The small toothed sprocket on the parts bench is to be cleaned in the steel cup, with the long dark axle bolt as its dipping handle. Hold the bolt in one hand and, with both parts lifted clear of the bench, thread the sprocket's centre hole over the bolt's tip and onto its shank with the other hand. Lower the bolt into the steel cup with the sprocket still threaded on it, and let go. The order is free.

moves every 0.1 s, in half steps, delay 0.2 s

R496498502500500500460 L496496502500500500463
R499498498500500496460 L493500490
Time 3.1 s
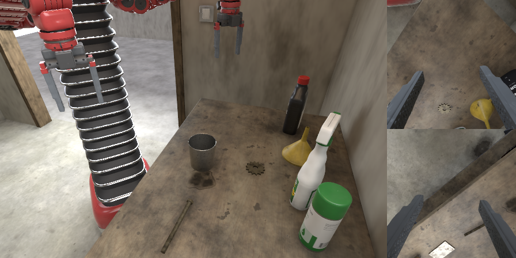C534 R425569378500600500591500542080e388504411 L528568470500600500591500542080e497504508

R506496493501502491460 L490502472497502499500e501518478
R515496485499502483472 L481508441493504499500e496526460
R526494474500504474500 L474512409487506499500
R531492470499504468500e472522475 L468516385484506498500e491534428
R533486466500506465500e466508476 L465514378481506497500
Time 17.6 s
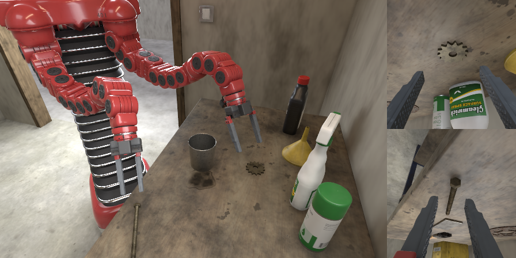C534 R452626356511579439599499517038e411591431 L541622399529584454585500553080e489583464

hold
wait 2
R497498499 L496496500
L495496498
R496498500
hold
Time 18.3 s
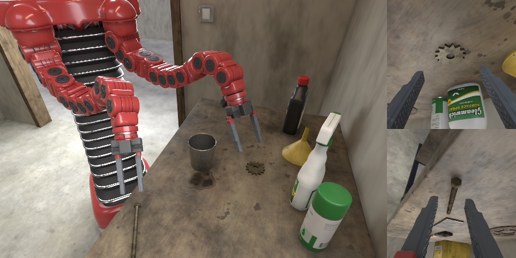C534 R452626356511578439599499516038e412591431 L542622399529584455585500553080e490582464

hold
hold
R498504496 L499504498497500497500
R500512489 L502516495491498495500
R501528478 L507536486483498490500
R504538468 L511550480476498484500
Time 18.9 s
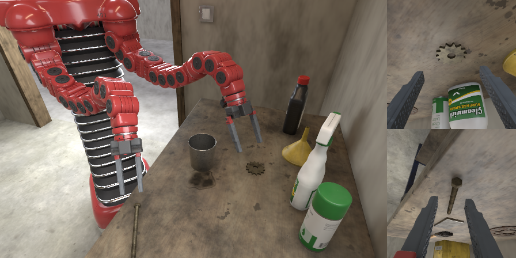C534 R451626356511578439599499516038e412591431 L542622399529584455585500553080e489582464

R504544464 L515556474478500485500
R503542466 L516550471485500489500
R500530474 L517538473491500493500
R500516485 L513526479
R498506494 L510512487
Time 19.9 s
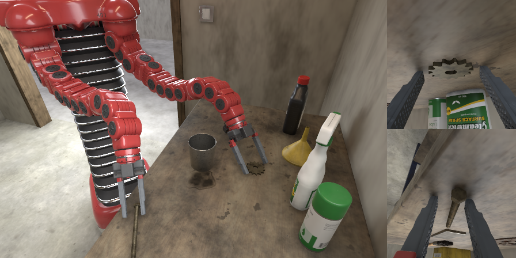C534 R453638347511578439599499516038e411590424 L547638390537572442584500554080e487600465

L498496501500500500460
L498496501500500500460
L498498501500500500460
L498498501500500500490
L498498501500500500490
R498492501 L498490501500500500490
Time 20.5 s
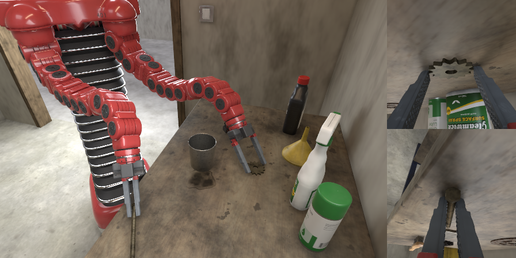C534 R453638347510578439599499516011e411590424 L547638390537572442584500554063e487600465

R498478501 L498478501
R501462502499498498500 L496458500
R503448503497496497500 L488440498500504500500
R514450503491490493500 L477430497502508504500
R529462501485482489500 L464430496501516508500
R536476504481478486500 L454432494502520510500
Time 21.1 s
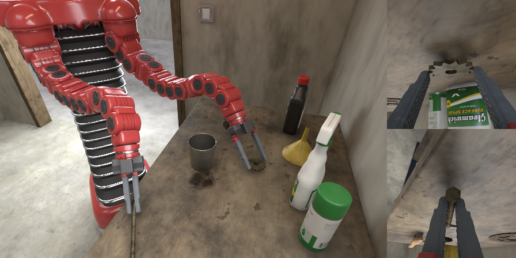C534 R454633347512578439598499517011e411587424 L547632390537572442584500554063e488597465

R537476506480476483500 L451432493500522511500
R532480508479476481500 L447434494500522511500
R531478511478474479500 L445434493500522511500
R530478513476474480500 L446434495500522511500
R526476515477476482500 L446436495500522511500
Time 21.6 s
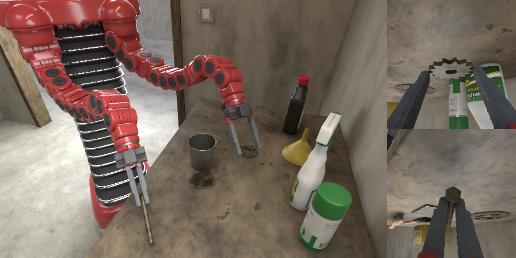C534 R462627347531567432593491535011e407598428 L537617388523575438591506541063e490584465

R526478519478476479500 L446436497498522510500
R525478522478476479500 L446434497497524508500
R519478524475476478500 L445438498495524509500
R518476527475476478500 L444440496495522509500
R513478531475476478500 L445440498495522509500
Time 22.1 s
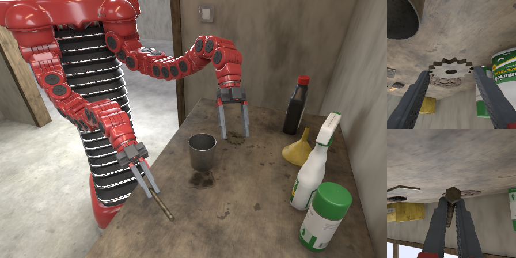C534 R468623351552549431584486553011e401611433 L526604387507576435596513526063e493571467

R512474532475474478500 L443442498495522509500
R509476535475474476500 L442442501494522507500
R507478536476476475500 L442442501494522507500
R503478538476476475500 L444444500492522506500
R503476542475476476500 L444448500492520506500
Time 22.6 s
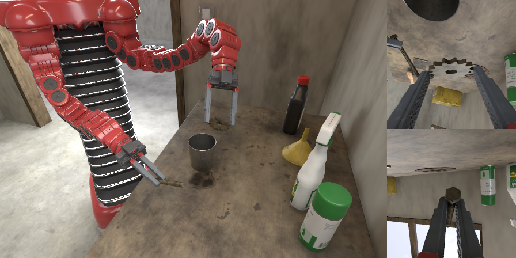C534 R473617359575522437566485574011e394623438 L512589386488573432598521506063e494561469

R499476544473476477500 L444450502492520506500
R496476547475476476500 L444450502492520506500
R493476551474476474500 L443450505491522504500
R492476551474476474500 L443452505491522504500
R490474552472476475500 L443454505491520504500
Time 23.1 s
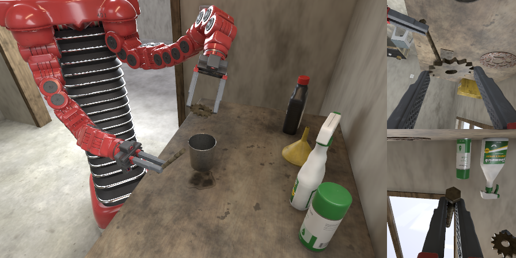C534 R474613368587494452548491587011e386634440 L499577386473567431596525488063e494555470

R488470553473476477500 L445456504490520502500
R487470556473476477500 L445460504490520502500
R484472555475478476500 L447468503492520501500
R485476546479482481500 L453486503494514501500
R489482531486488488500 L466510502496508500500
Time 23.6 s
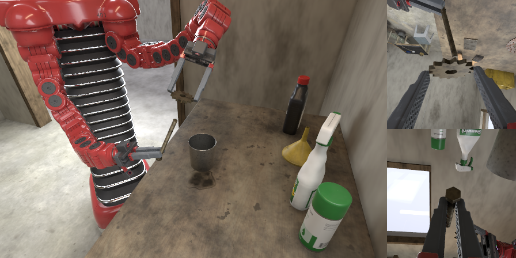C534 R472609379591471470532502595011e381640439 L488568387462562432592525471063e493551470

R496488515493494494500 L478522500
L487518501498502501500
L493510503
hold
hold
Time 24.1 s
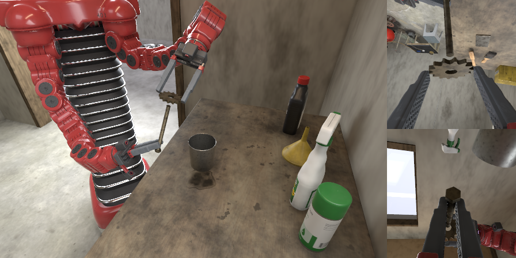C534 R470606386590459484522511597011e379641437 L480569387456559433589525463063e493557469

hold
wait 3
R497494503
L497498503
hold
hold
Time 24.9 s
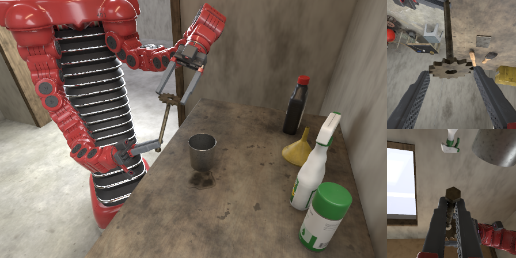C534 R470605386590459484522511597011e379641437 L480570387455559433589525462063e493558469

hold
L494500501e501492502
L492508501e501500502
L490516502e500512504
Re500504496 L489522500e498520501
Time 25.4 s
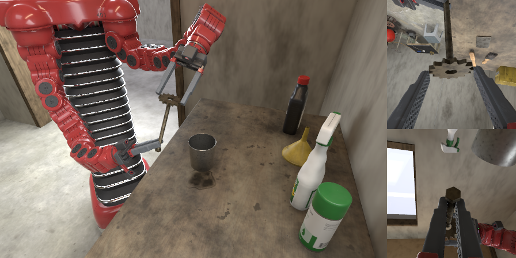C534 R470605386590458484522511597011e380641438 L480570387455559433589525462063e493558469

Re500502496 L488524498e497518503
L487528499500500500500e496518506
R497496503 L485540500e494526511
Re501500497 L480554500e488532514
Re501502497 L476570499e484544513
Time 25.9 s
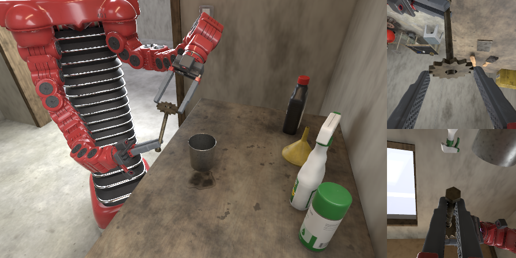C534 R470605386590459484522511597011e379641437 L477577386455559433589525463063e492562471

L474574500e480556509
L474572500e474564500
L476564499500500500500
L482548499
L489528500
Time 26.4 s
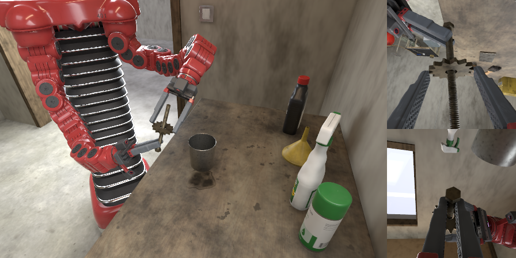C534 R470605386590458484522511597011e380642438 L472594386455559433589525462063e488574474

L494510501
L494500502
hold
hold
hold
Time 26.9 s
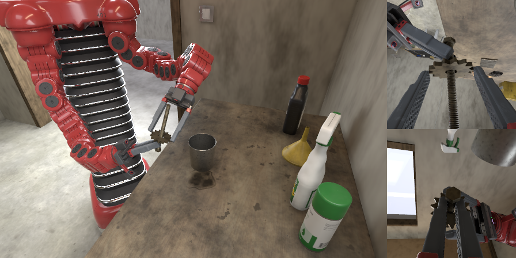C534 R470605387590459484522511597011e379641438 L471600386455559433589525463063e485580473

L498496501500500500511
hold
hold
L496498502
L499488503496500502500
L503470503493498503500
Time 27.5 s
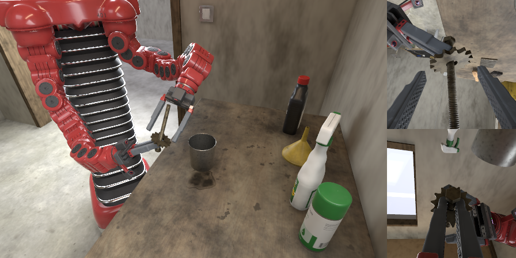C534 R470606386590459484522511597011e379641438 L471599386455559433589525463074e485580473

L512444502484496504460
L520416502477494508500
L523412503476494510500
L517430504482494508500
L507456501489496505500
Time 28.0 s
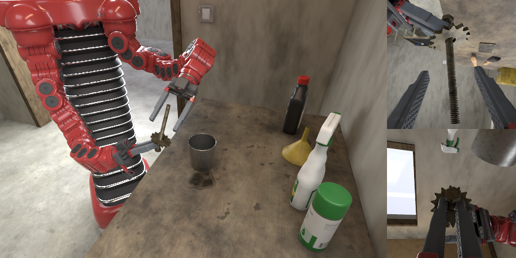C534 R470606386590459484522511597011e379641438 L474588386455550426589525462058e486580475

L503478501
hold
hold
L496498502500500500466
hold
hold
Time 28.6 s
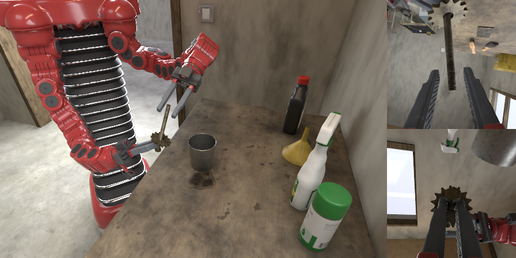C534 R470606386590459484522511597011e379641438 L476581386455543422589525463034e489579477

hold
hold
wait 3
R496496502500500500521
hold
hold
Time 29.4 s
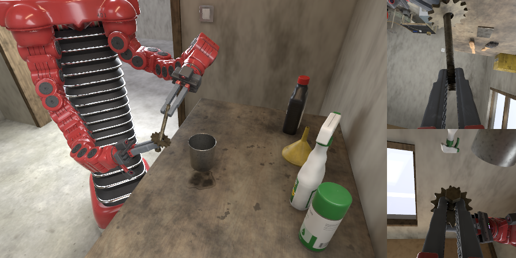C534 R470606386590459484522511597011e379641438 L476581386455543422589525463010e489579477

hold
hold
hold
L499488503
L503476503
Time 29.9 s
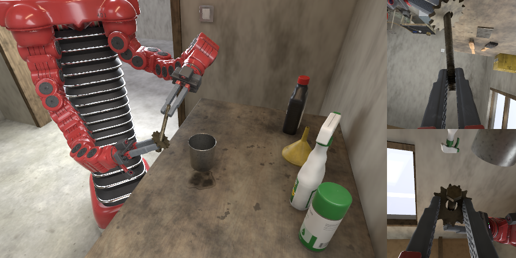C534 R470606386590459484522511597032e379641438 L476581386456544422590525463010e489579476

R491500504 L506466504
R475508507 L504462505
R454516509 L504468505
R437526511 L507480506499500498500
R444524511 L525492513500500489500
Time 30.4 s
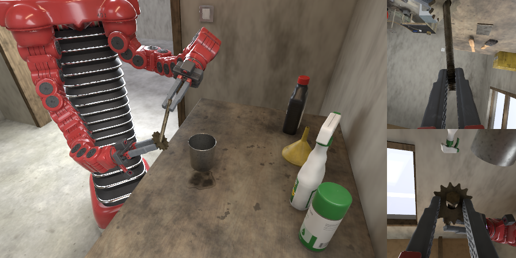C534 R468606387590459484522511597032e378642438 L478576386455544422589525463010e491574477

R466512506e481514506 L554500525502498480500e521474519
L583502536503496471500e530466529
R496500502e500498496 L599504545505494465500e529466531
Re500498496 L586504539504494468500e524474525
L560502529503496477500
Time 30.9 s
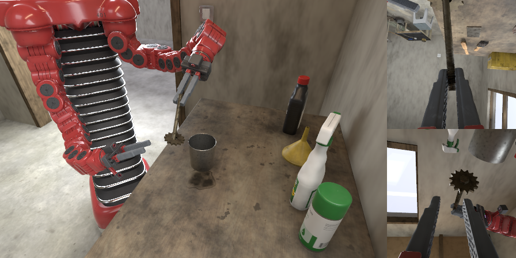C534 R459611388590459484522511597032e373647442 L485575389460548422592517464010e495568481

R496496502 L529500516502498488500
hold
L501498502
hold
hold
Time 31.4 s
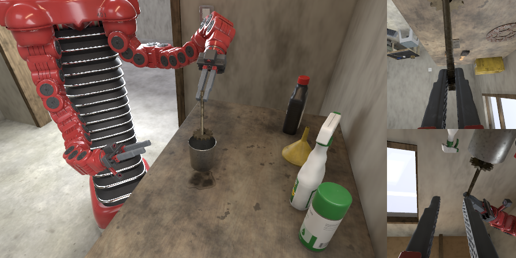C534 R459611388590459484522511597032e373647442 L501576396473557423594500467010e499564485

L496496502499500498500
hold
L496504502
L496516502
L496540502
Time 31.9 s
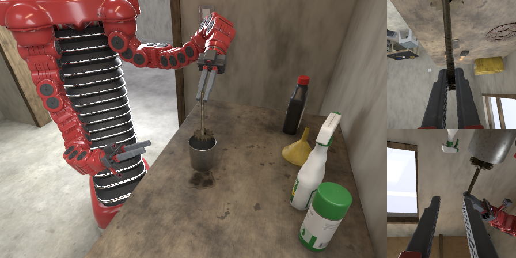C534 R459611389590459484522511597032e373647442 L501576396473557422594499467010e499564485

L496558502
L494570502e487558501
L494572502e487552505
L498570505e486552504
L497568503
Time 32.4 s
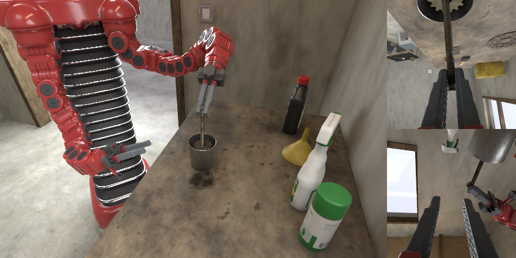C534 R459611388590459484522511597032e373647442 L501587396473557422594500467010e497575484

L498558501
L496544502
L496526502
L496512502
L496504502
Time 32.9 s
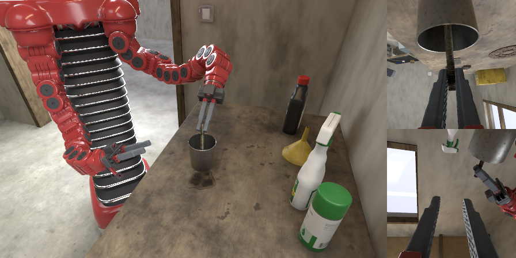C534 R459611388590459484522511597032e373647442 L501604396473557422594499467010e493588484

hold
hold
L496500502500500500536
hold
hold
hold
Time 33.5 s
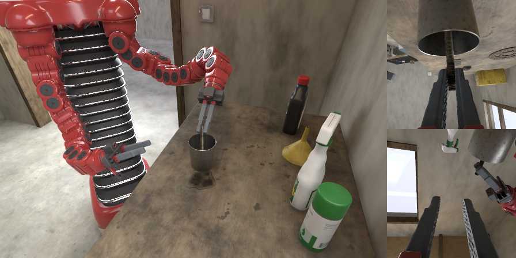C534 R459611389590459484522511597032e373647442 L501605396473557422594499467010e492590483

hold
hold
L501490506
L502482514
L508462529e518466527
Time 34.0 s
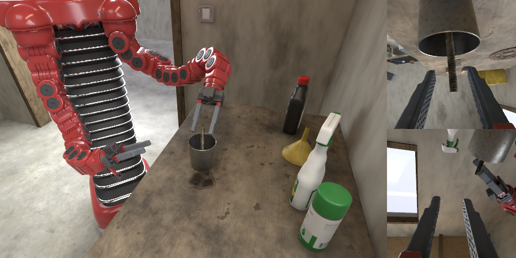C534 R459611389590459484522511597032e373647442 L501605396473557422594499467046e492590483

L514438548e529438553
L519424564e534426568
L521418569e536424569
L516432558500502500500e531434558
L508454538
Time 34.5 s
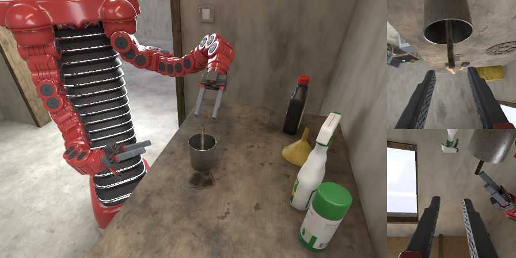C534 R459611389590459484522511597032e373647442 L505593406473557422594499467046e496581492

L502474521
hold
hold
hold
hold
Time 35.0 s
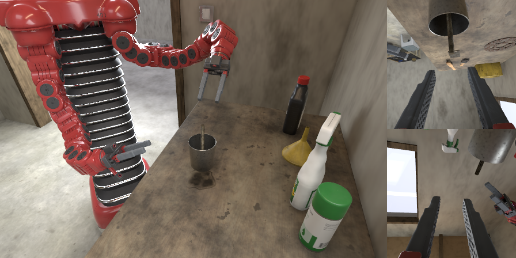C534 R459611388590459484522511597032e373647442 L507586413473557422594499466046e500572500

hold
hold
hold
L496496502
hold
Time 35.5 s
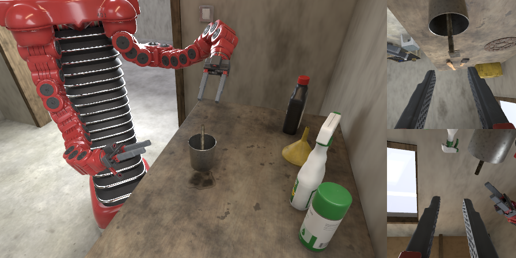C534 R459611389590459484522511597032e373647442 L507586413473557422594499466046e501572500

hold
hold
hold
hold
hold
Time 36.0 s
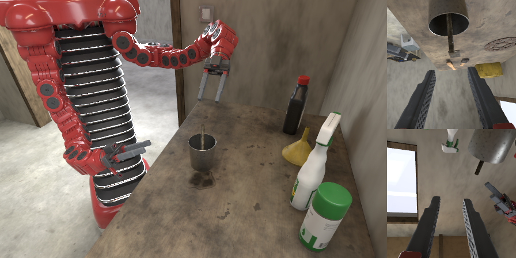C534 R459611389590459484522511597032e373647442 L507586413473557422594499466046e501572500

done
